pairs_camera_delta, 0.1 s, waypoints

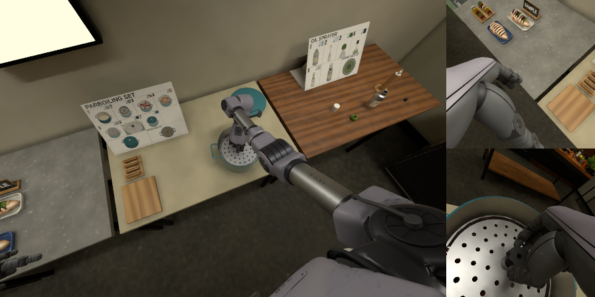R 86 -17 903, 1 40 91, -15 91 -40, 30, tips 15 23 124, 22 68 126, 5 69 125, -11 40 66, -27 38 59. L -468 256 420, 40 6 91, 90 -23 -38, 96, tips 15 12 123, 26 -105 124, 5 -106 125, -16 -106 122, -40 -102 103. Base. Head -35 66. Camera 933, 0 -41 -91

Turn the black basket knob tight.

R: position x=+0 y=+0 z=+0 rotation rx=+0.5 ry=+11.8 rz=+27.4 grip=-16 thumb thumb_x=+1 thumb_y=+18 thumb_z=-4 index index_x=-1 index_y=-10 index_z=-2 middle middle_x=+0 middle_y=-8 middle_z=-2 ring ring_x=+0 ring_y=+0 ring_z=-4 little little_x=+0 little_y=+0 little_z=-3 | L: position x=-1 y=-1 z=+0 rotation rx=+0.0 ry=-0.2 rz=-0.3 thumb thumb_x=+0 thumb_y=+0 thumb_z=+0 index index_x=+0 index_y=+0 index_z=+0 middle middle_x=+0 middle_y=+0 middle_z=+0 | base forward=+0 left=+1 turn_left=+0.0 | head pan=+0.5 tilt=-0.1
